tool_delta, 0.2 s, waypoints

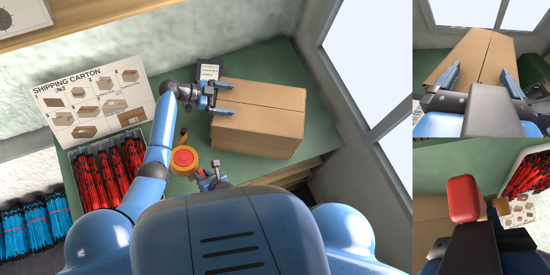R -18 1279 360, -43 72 54, -86 -16 -48, 26. L 85 1166 609, 95 32 0, 0 0 -100, 94. Base. Camera 1416, 0 93 37, 100 0 0

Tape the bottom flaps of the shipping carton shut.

R493493442492482512474 L495499501500499500500 B500500500
